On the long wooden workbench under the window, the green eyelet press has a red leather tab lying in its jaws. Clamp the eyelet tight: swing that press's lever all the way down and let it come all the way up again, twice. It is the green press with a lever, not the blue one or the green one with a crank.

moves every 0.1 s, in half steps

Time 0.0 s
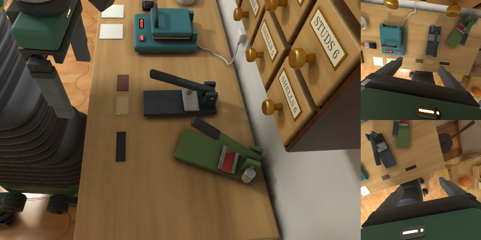C556 R464591324500600500498500400110e399478330 L495585410500600500498500400110e423488423

R497498501500500500460 L497498501
R509502505501502498460
R527512514499504496460
R549522522498506493460
R566532528498508493460
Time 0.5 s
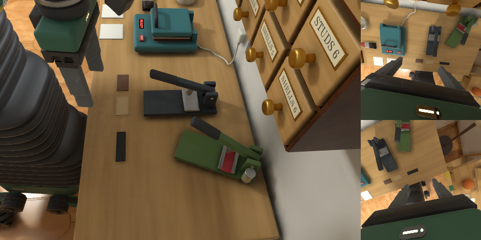C556 R471595327503600499495499400062e404480331 L495585410500600500498500400110e423488423

R580538533499510491460
R585542537498512489460
R587544536498512487460
R587546536498512487500
R588548534498512487500
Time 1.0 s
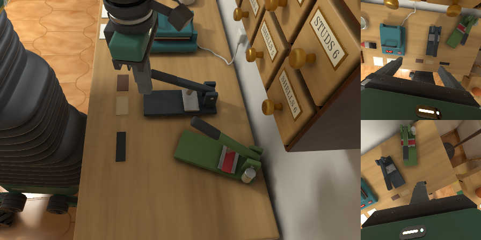C556 R492606335510599497485499401000e423489337 L495585410500600500498500400110e423488423

R588550534498512487500
R587554531498512487500
R583558528498512487500
R576560525498512487500
R566558517498512487500
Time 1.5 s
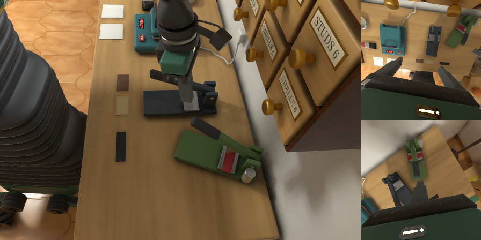C556 R516623344519598494473499404000e440505345 L495586410500600500498500400110e423487423

R549552511498510489500
R535544504500506489500 L496496499
R519528500499504491500
R505510498499502496500
hold
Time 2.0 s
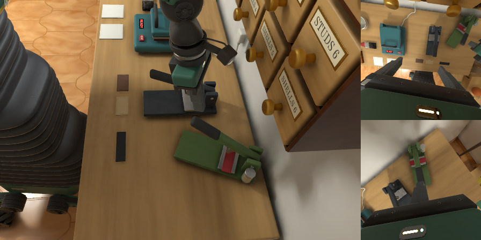C556 R522632345524597492469500405000e445515348 L495585410500600500498500400110e423487423

R499496497
hold
R500500500
R502510501
R503522499
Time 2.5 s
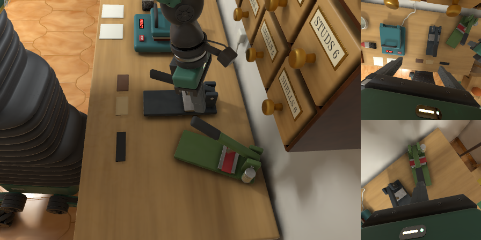C556 R523634345525597492469500405000e446516348 L495585410500600500498500400110e423487423

R503534497500498500500
R501542498
R489550502
R476554506
R469562508
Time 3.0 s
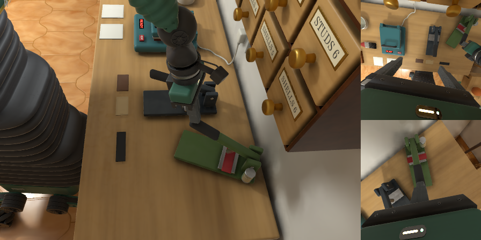C556 R521647345525597492470500405000e449523349 L495585410500600500498500400110e423487423

R471568509
R476570506
R483562505
R489548502
R493536502
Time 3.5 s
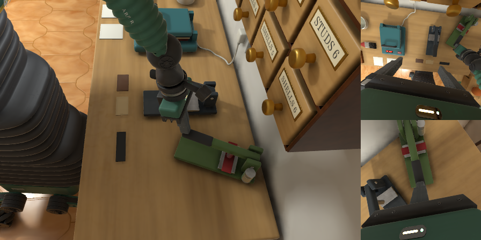C556 R517663347525596492470500405000e452533351 L495585410500600500498500400110e423487423

R495526502
R496522501
R496518501
R496524501
R496528501
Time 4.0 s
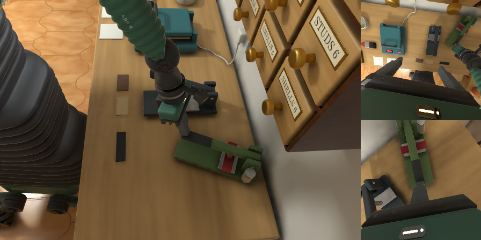C556 R516665347526596492470500405000e453536352 L494585410500600500498500400110e423487423

R496530501
R496532501501500503500
R496534501
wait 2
R496536501
R496538501
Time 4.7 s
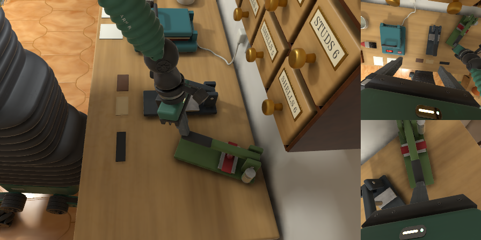C556 R516665347527596492470500405000e453537352 L494585410500600500498500400110e424488423

hold
hold
hold
R496516501
R498492499
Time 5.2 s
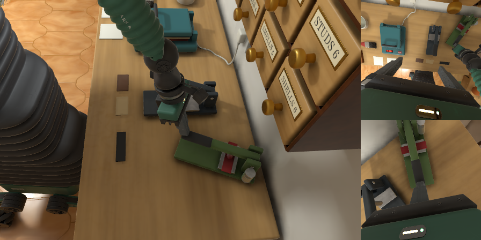C556 R516665347527596492470500405000e453536352 L494585410500600500498500400110e424488423

R503458499
R510424497
R519412494
R524418492
R527430491
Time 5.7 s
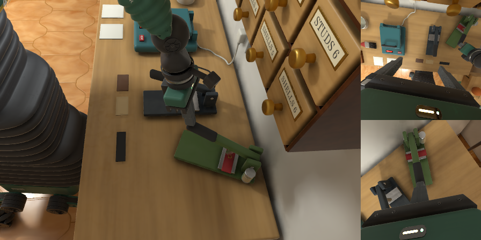C556 R520648346525597492470500405000e450525350 L494585410500600500498500400110e423488423

R527444491
R517466493
hold
hold
R498496499
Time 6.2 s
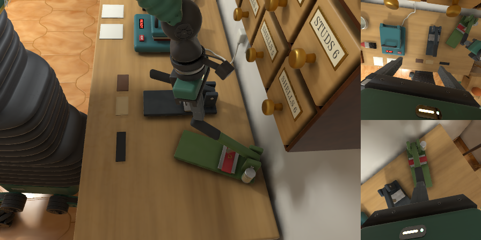C556 R523641345525597492470500405000e449521348 L495585410500600500498500400110e423487423

hold
R493508502
R483528505
R474548508
R471564509
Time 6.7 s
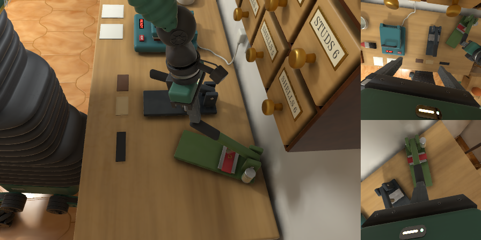C556 R521645345525597492470500405000e449524349 L495585410500600500498500400110e423487423

R474570508
R481568506
R486558503
R491544501
R496532501
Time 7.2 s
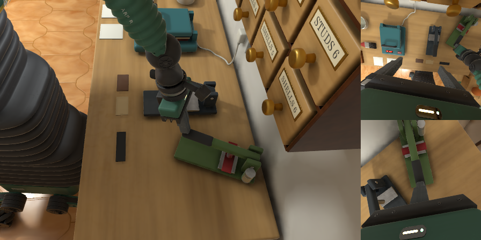C556 R516662347526596492470500405000e452533352 L495585410500600500498500400110e423487423

R496524501
R496522501
R497524501
R497530501
R498534499
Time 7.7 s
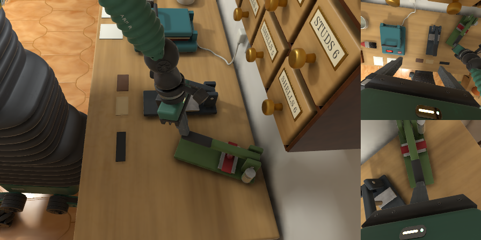C556 R516665347527596492470500405000e453536352 L494585410500600500498500400110e423487423

R498538499
hold
R498540499
hold
hold
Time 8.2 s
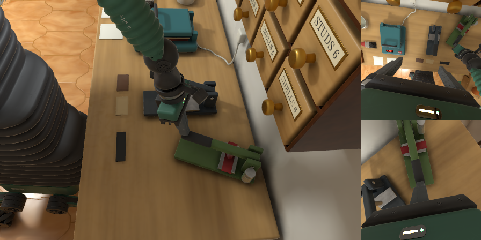C556 R516665347527596492470500405000e453537352 L493585410500600500498500400110e424488423

R498516499
R498492499
R503458497
R510424495
R519412494
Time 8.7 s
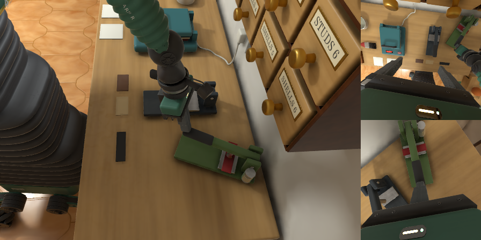C556 R517659347524597492470500405000e451529351 L496586410499600500498500400110e423488423

R524416492
R534420489
R536422488500500500540
R517420493501500498540
R487416502501500498540
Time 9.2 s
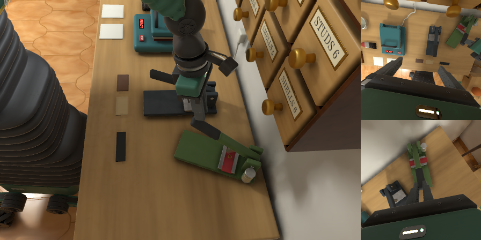C556 R524638345525597492470500405013e447519348 L495585410500600500498500400110e423488423

R457424512500500500540
R441436517500500500540
R436454519498500499540
R440468519499500502540
R452482515499502502532
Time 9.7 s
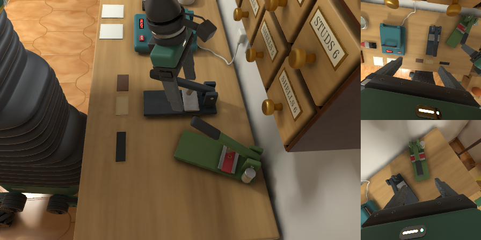C556 R511622349526596493470501405092e436503350 L495585410500600500498500400110e423487423

R467490509
R481496506
hold
hold
hold
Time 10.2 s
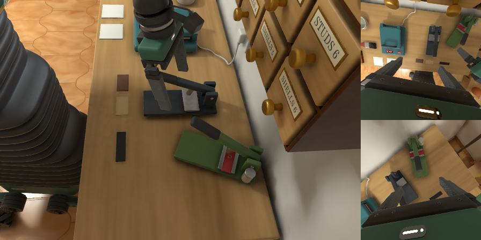C556 R507621350525596492469500405110e433500351 L495585410500600500498500400110e423487423

hold
hold
R496496499
hold
R496496499
hold
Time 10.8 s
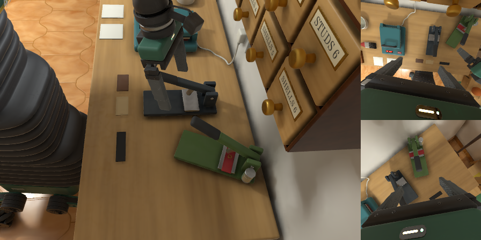C556 R507621350525596492469500405110e433500351 L495585410500600500498500400110e423487423

hold
hold
hold
hold
hold
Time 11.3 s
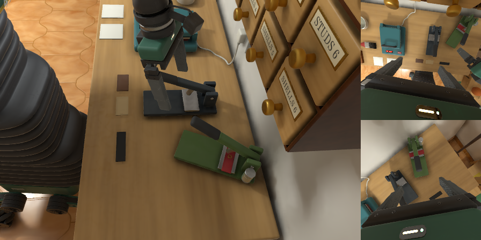C556 R507621350525596492469500405110e433500351 L495585410500600500498500400110e423487423

done
